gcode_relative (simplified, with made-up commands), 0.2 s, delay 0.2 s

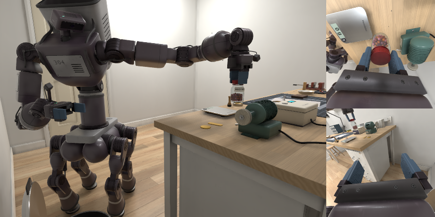R 524 179 823, 20 98 0, 98 -20 -1, 94. L 374 845 932, 2 0 -100, 91 41 2, 44. Camera 1245 645 1005, -97 -13 -22, -13 99 -1

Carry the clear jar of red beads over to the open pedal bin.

T1 G91 G1 X-0.1 Y0.1 Z0.0
T2 G91 G1 X9.2 Y-49.0 Z16.6 A0.1 B0.2 C-11.0 S34.4
